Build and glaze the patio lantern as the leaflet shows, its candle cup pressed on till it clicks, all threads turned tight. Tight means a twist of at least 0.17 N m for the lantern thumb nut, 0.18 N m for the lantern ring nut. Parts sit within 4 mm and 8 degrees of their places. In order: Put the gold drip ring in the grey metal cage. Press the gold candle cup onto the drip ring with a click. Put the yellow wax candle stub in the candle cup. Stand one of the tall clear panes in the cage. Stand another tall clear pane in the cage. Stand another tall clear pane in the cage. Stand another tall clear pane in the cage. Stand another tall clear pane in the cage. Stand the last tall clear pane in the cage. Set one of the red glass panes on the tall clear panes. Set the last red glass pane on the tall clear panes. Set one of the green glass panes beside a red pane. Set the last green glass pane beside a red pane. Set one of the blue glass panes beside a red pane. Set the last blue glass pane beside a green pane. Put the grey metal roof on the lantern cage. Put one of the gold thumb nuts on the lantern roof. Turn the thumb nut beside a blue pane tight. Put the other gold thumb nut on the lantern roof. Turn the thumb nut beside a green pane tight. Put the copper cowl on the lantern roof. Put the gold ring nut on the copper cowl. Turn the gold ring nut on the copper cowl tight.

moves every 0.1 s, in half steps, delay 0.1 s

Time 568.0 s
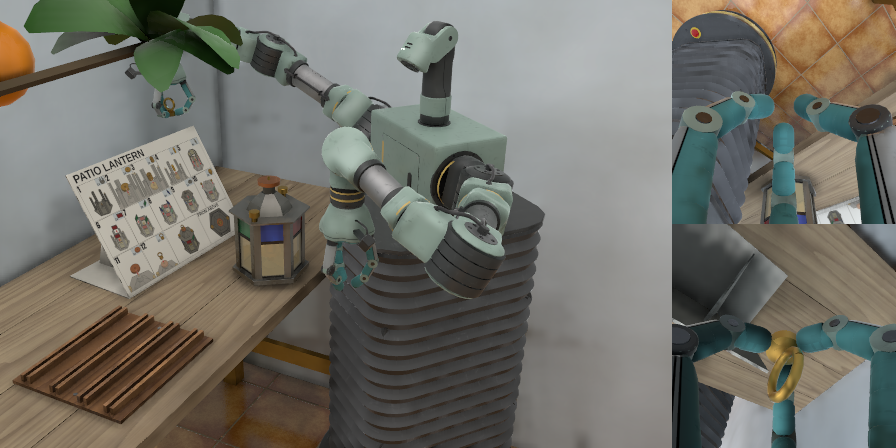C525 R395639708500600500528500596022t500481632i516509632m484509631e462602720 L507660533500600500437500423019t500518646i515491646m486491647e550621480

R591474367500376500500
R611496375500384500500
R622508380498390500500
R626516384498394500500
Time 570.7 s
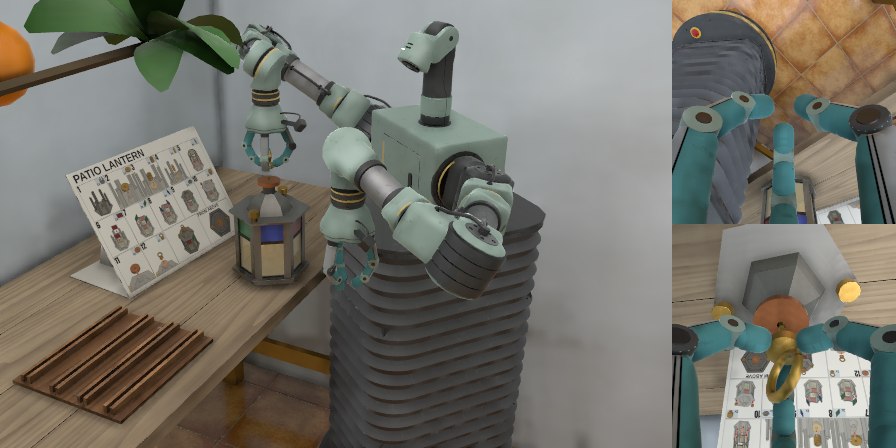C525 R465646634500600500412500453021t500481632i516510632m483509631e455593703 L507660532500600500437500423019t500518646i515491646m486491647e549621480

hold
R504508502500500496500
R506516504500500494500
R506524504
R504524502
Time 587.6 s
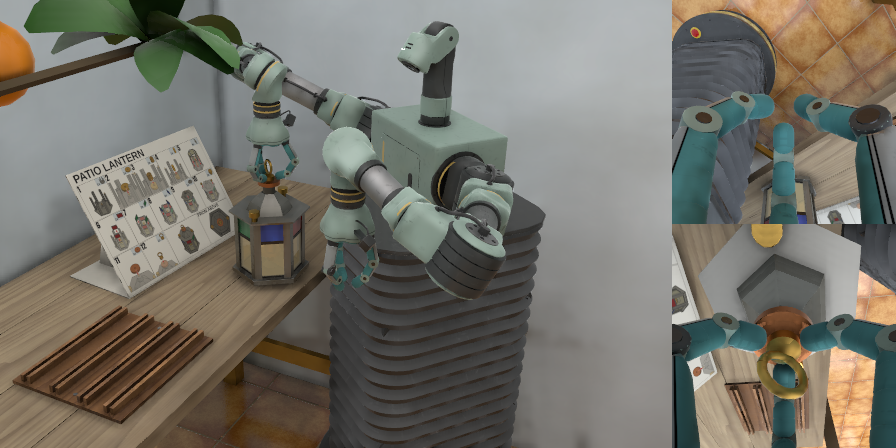C525 R465653634500600500557500418028t500477631i519511632m481511631e450603702 L507660532500600500437500423019t500518646i515491646m486491647e549621480

R502498500500344500500t500500501i501500501
R502498500500342500500e506486502
R502498502500344500500t500500501m499501501
R502498502500344500500
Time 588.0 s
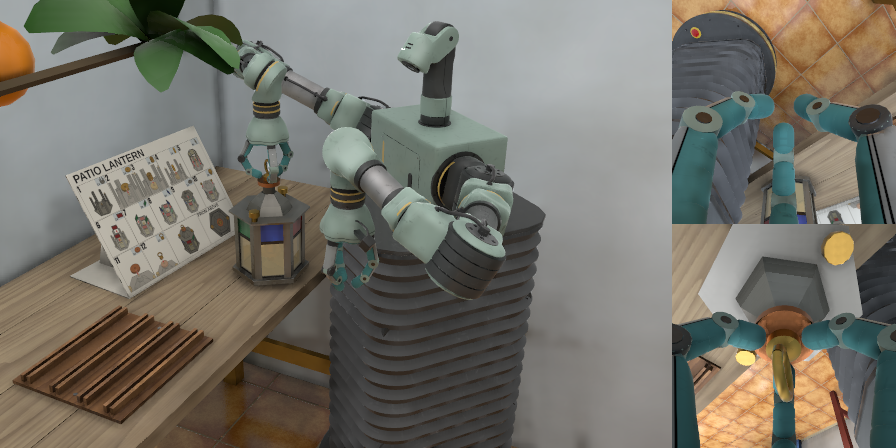C525 R465653634500600500599500487030t500477632i520512632m480511632e450602702 L507660532500600500437500423019t500518646i515491646m486491647e549621480

R502498502500344500500
R502498500500342500500
R502498500500342500500
R502498500500342500500
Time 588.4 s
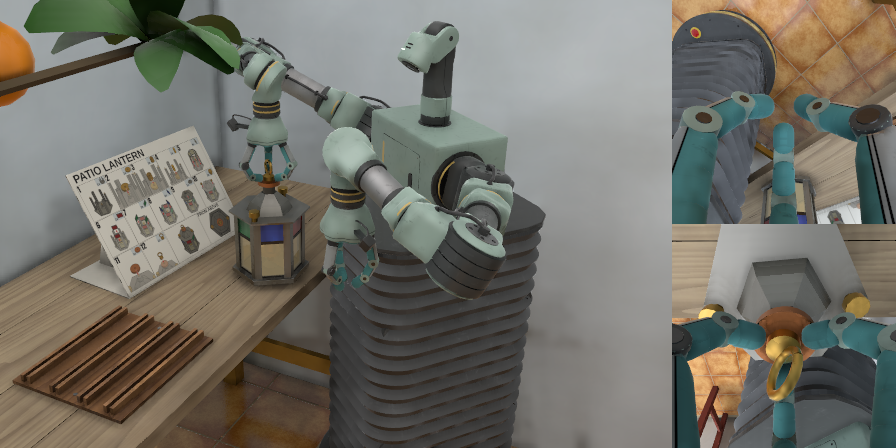C525 R465653634500600500576500565031t500476632i520512633m480512633e451600703 L507660532500600500437500423019t500518646i515491646m486491647e549621480

R502498502500344500500
R502498502498344500500e506492502
R502498502498344500500
R502498500498344500500
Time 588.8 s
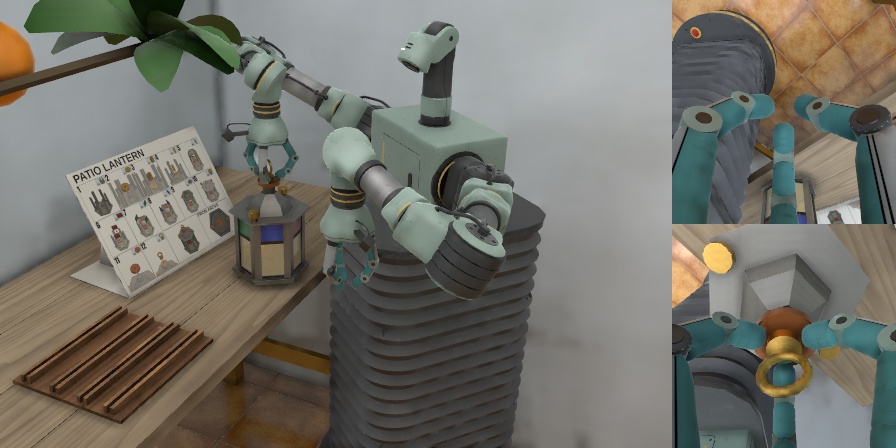C525 R465653634500600500503500600031t500476632i520512633m480512633e452600703 L507660532500600500437500423019t500518646i515491646m486491647e549621480

R502498502500344500500
R502496500500344500500
R502496500500342500500
R502496500500342500500e504490498
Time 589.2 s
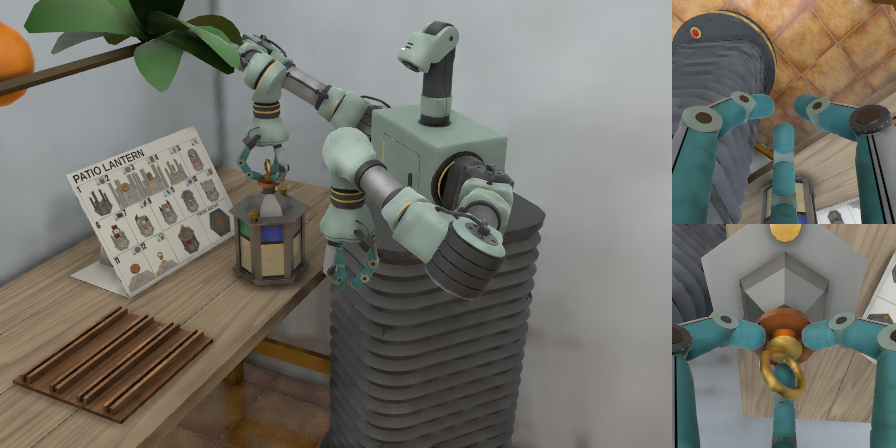C525 R465653634500600500429500570031t500476632i520512633m480512633e452599703 L507660532500600500437500423019t500518646i515491646m486491647e549621480

R502498502500342500500
R502498502500344500500
R502500502500344500500t500505500i496498500m504497500
R502500500500344500500
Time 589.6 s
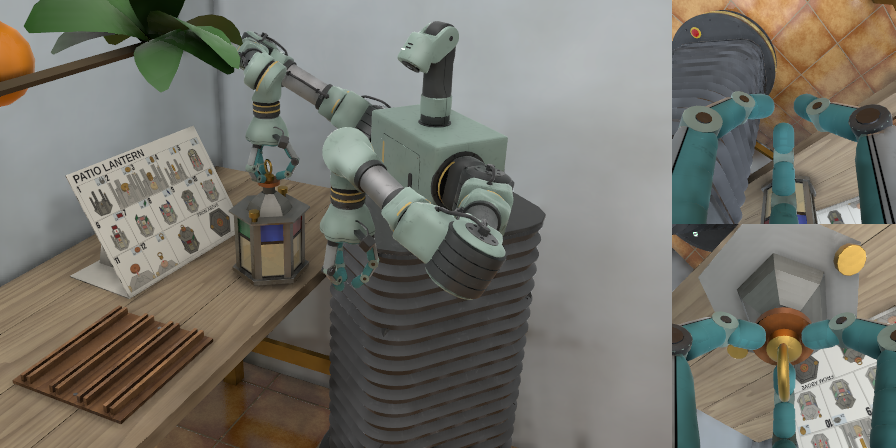C525 R465653634500600500400500494031t500476632i520512633m480512633e453597703 L507660532500600500437500423019t500518646i515491646m486491647e549621480

R502502500500368500500t500505500i496498500m505497500
R502500500500412500500t500501499i498499498m502499498
Rt500503497i494496495m506497495
Rt500505496i492495494m509496493
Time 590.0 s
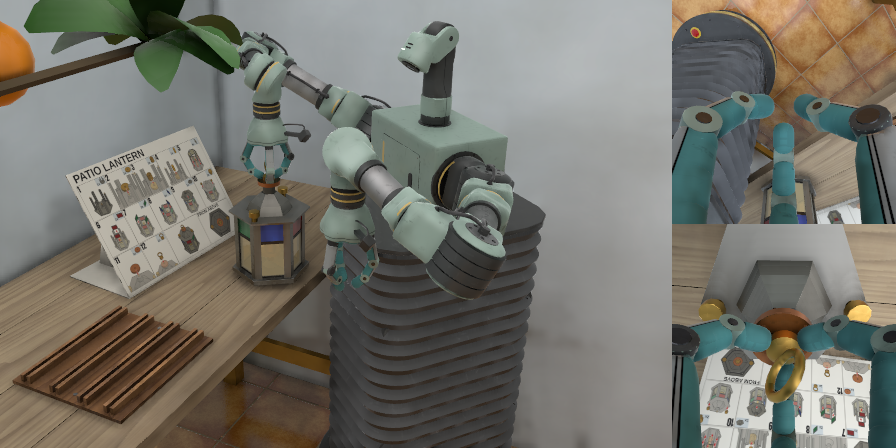C525 R465654634500600500425500434023t500481632i517510632m483509633e453597703 L507660532500600500437500423019t500518646i515491646m486491647e549621480

Rm508496495
Rt500506498i492495496m508496496
Rm508496496
Rt500506497
Ri492494495m509496495
hold
Ri493494495
hold
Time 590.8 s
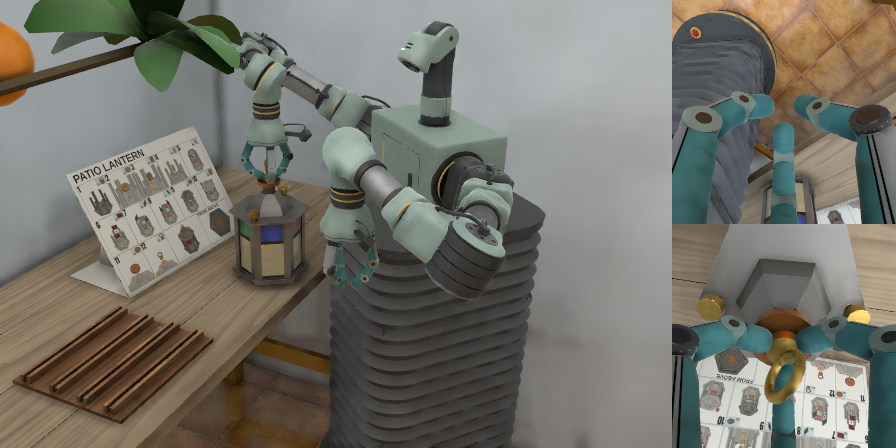C525 R465654634500600500427500432020t500482632i516509632m484509632e453597703 L507660532500600500437500423019t500518646i515491646m486491647e549621480

hold
R504496500500546500500e502494500
R504496500500592500500
R504496500500632500500
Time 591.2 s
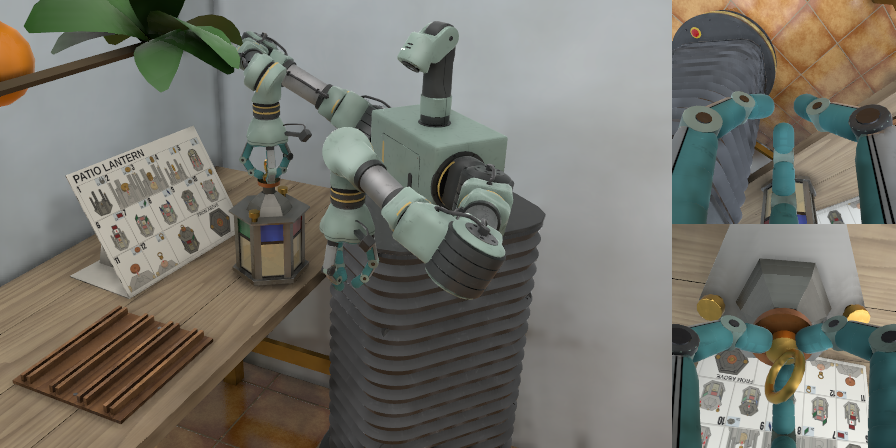C525 R465654634500600500425500434020t500482632i516509632m484509632e453597703 L507660532500600500437500423019t500518646i515491646m486491647e549621480

R504496500500648500500
R504496500500654502500
R504496500500656502500
R504496500500658502500
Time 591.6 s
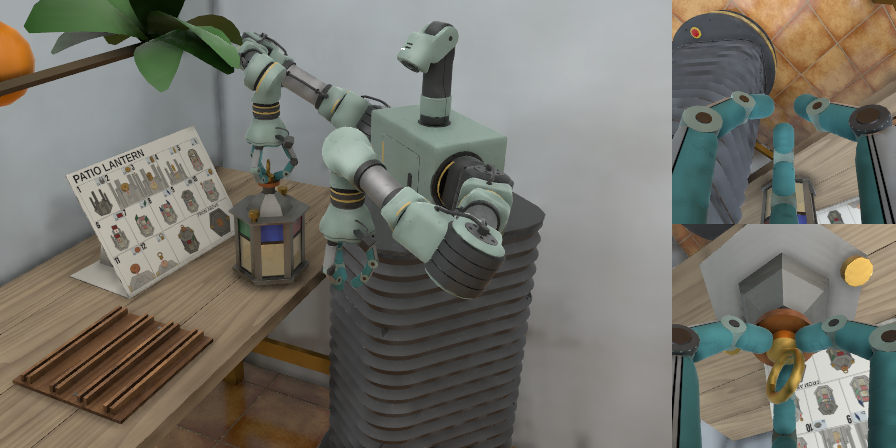C525 R465654634501600500400501500020t500482632i516509632m485510632e453598703 L507660533500600500437500423019t500518646i515491646m486491647e549621480

R504496500500658500500e496504498
R502496500500658500500
R502496500500656500500m507495496
R502496500500656500500
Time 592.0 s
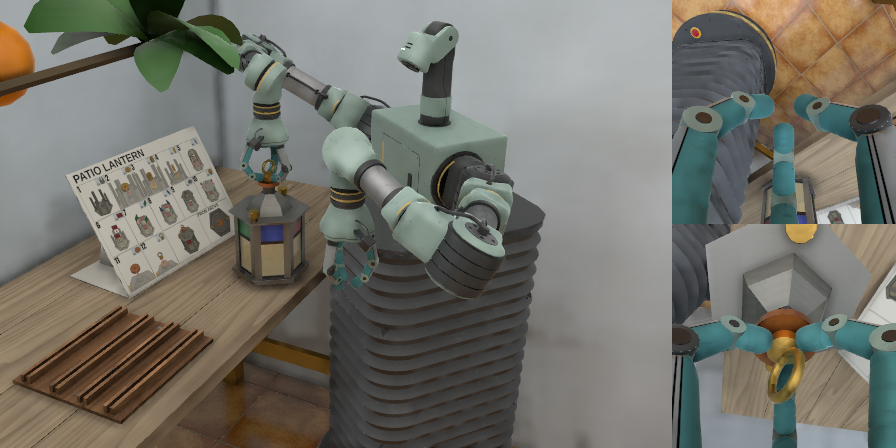C525 R465654634500600500433500574020t500482632i517509632m485510632e452598703 L507660533500600500437500423019t500518646i515491646m486491647e549621480

R502496500500656500500
R502496500500658500500
R502496500500658500500e498504498
R502496500500658500500
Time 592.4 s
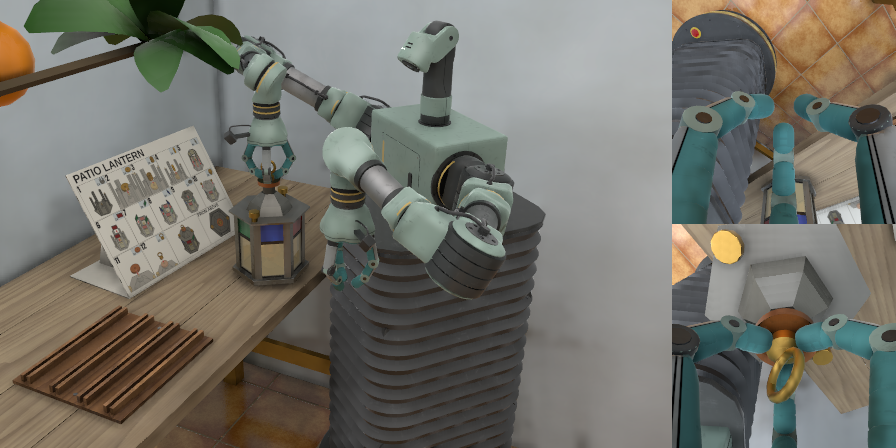C525 R465654634500600500509500600020t500482632i517509632m485510632e451600703 L507660532500600500437500423019t500518646i515491646m486491647e550621480

R502496502500656500500t500505497i492496495m506495495
R502496502500656500500
R502496502500656500500m506495496
R502496502502658500500
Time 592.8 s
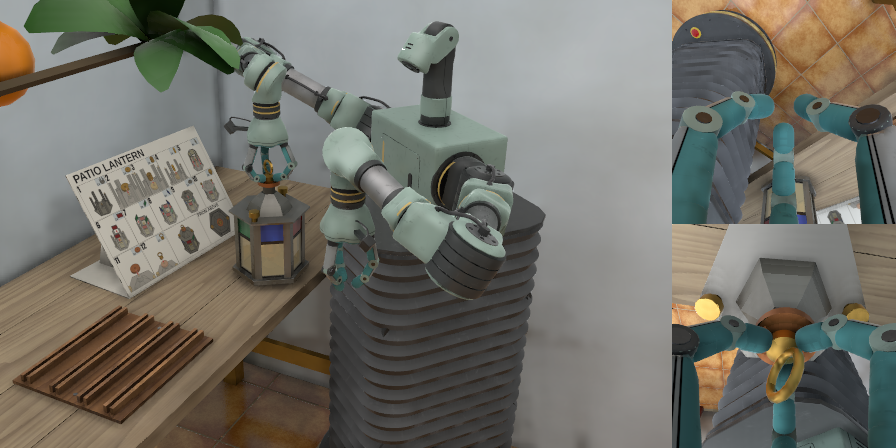C525 R465654634500600500580500560020t500482632i516509632m484509632e451601703 L507660532500600500437500423019t500518646i515491646m486491647e550621480

R504496502502658500500
R504498500500658500500e495506494
R504498500500656500500
R504496502500656500500
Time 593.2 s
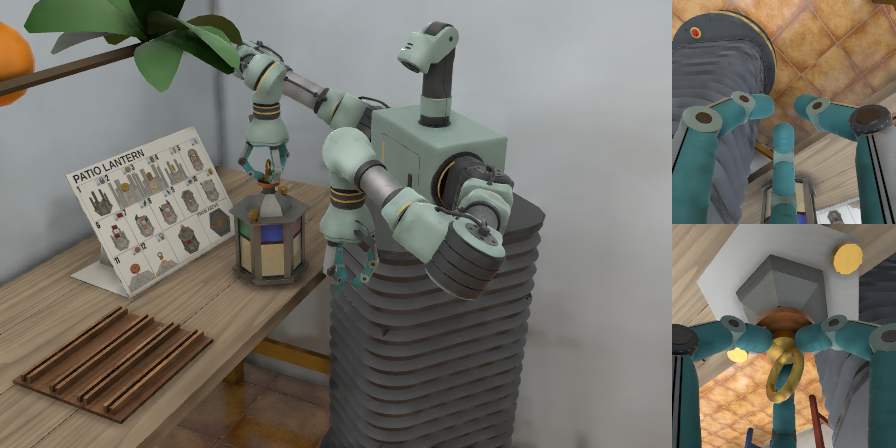C525 R465654634500600500598500481020t500482632i516509632m484509632e450603702 L507660532500600500437500423019t500518646i515491646m486491647e549621480

R504496502500656500500
R502496502500658500500
R502496500500650500500t500504498i494497497m505496497
R502496502500612500500t500501499i498499499m502499499e496506498
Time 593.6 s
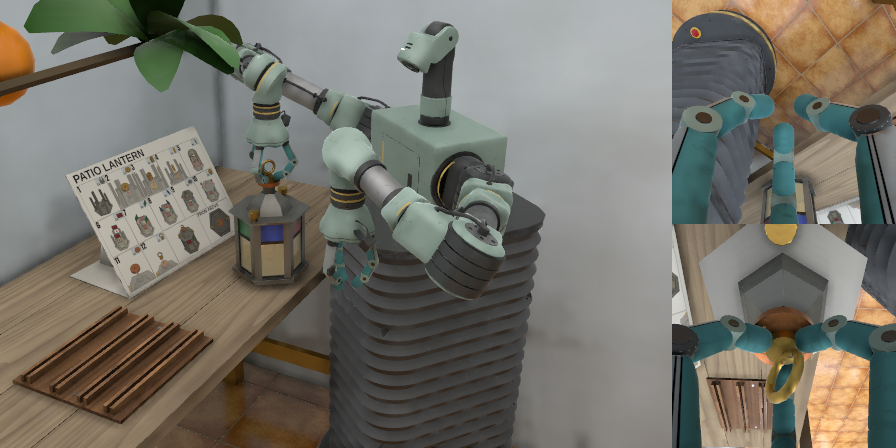C525 R465654634500600500552500415020t500481632i516509632m484509632e449604702 L507660532500600500437500423019t500518646i515491646m486491647e549621480

R504494500500558500500t500499500i501500500m499500500
R504494502500482500500t500498500i502501500m498501500
R504494500500416500500t500497500i503502500m497501500
R502494500500372500500t500497500
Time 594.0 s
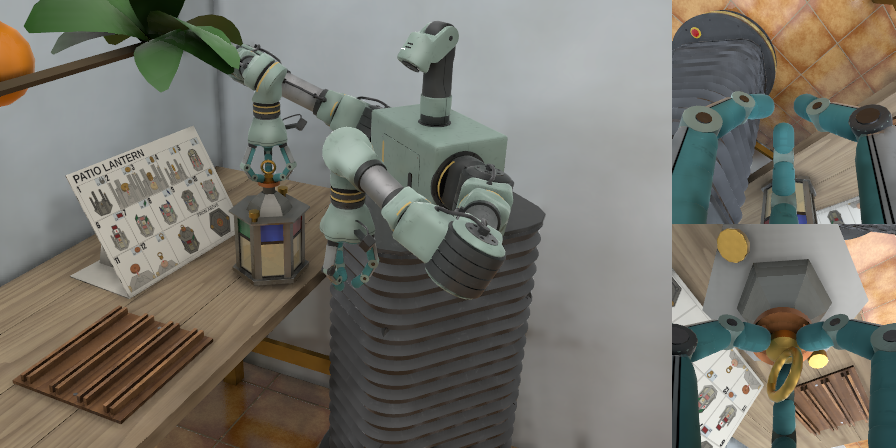C525 R465654634500600500511500401024t500480632i517509632m482510633e449604702 L507660532500600500437500423019t500518646i515491646m486491647e549621480

R502496500500352500500m498501500
R502496500500346500500
R502498502500344500500t500499500i501501500e508486505
R502498502500344500500m499501499
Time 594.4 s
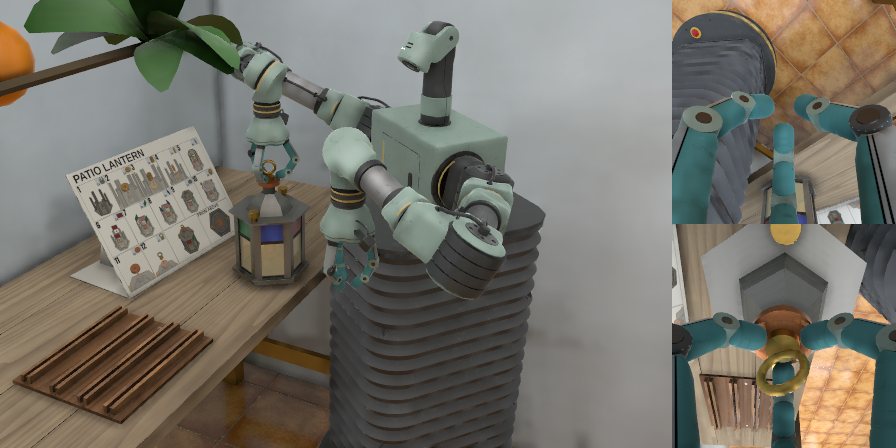C525 R465653634500600500573500432029t500477632i520511632m480511633e450603702 L507660532500600500437500423019t500518646i515491646m486491647e549621480

R502498502500344500500
R502498502500344500500
R502498500500342500500
R502498500498342500500
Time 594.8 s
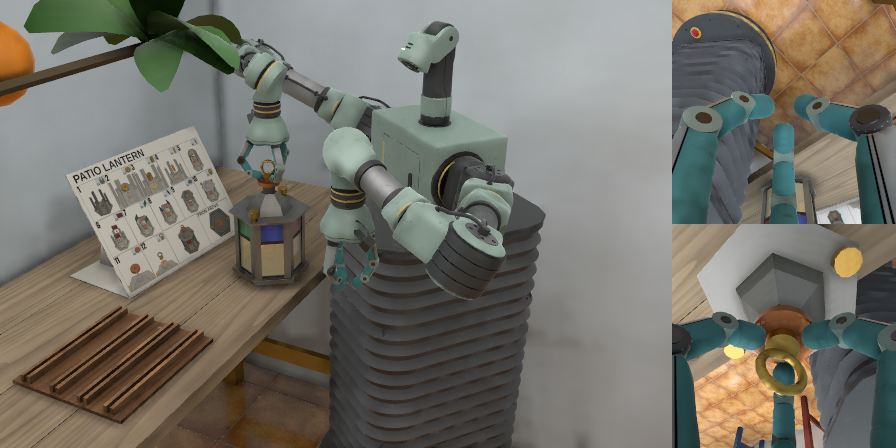C525 R465653634500600500600500508031t500477632i520512632m479512632e451601702 L507660532500600500437500423019t500518646i515491646m486491647e549621480

R502498500498342500500
R502498502500344500500
R502498502500344500500e506488500
R502498502500344500500
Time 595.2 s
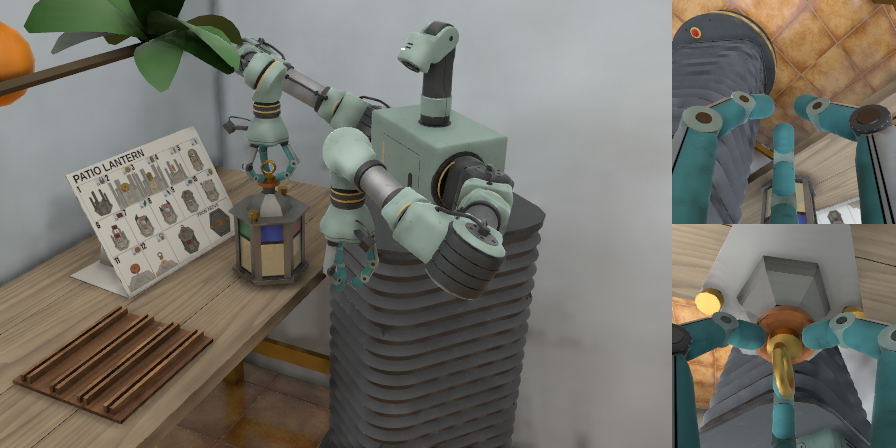C525 R465653634500600500569500572031t500477632i520512632m479512632e451601703 L507660532500600500437500423019t500518646i515491646m486491647e549621480

R502496500500344500500
R502496500500344500500
R502498500500344500500
R502498502500342500500
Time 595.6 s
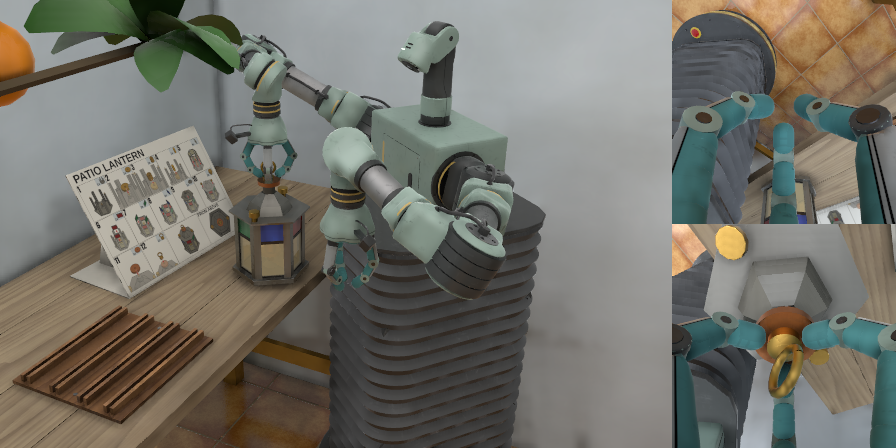C525 R465653634500600500483500599031t500477632i520512632m479512632e452599703 L507660532500600500437500423019t500518646i515491646m486491647e549621480

R502498502500342500500
R502498502500342500500e504492502
R502498500500344500500
R502498500500344500500
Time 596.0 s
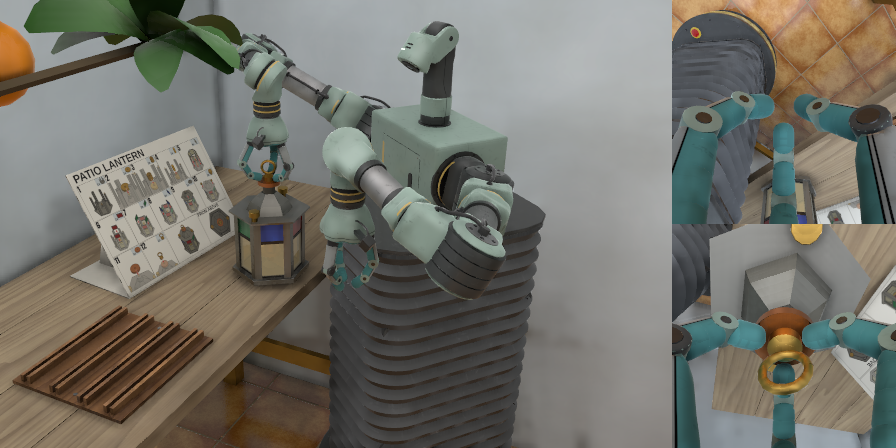C525 R465653634500600500415500553031t500477632i520512632m479512632e452598703 L507660532500600500437500423019t500518646i515491646m486491647e549621480

R502498500500344500500t500504500i496498500m503498500
R502500502500344500500t500505500m504498500
R502500502500350500500i496498500
R502502502500390500500t500500501i499500500
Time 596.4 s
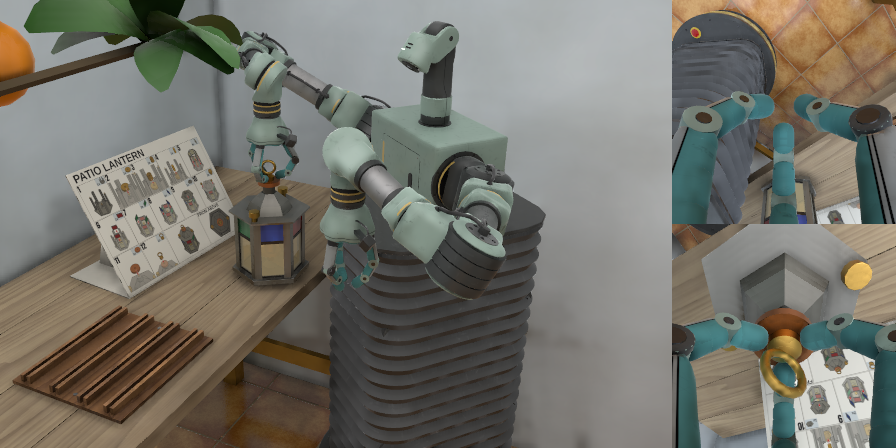C525 R465653634500600500404500474026t500479632i518510633m481511632e453597703 L507660532500600500437500423019t500518646i515491646m486491647e549621480

R502500500500434500500t500501499i496498498m503498498
Rt500504497i492495495m508496495
Rt500505496i492495494m508496495
Rt500504497i493495495
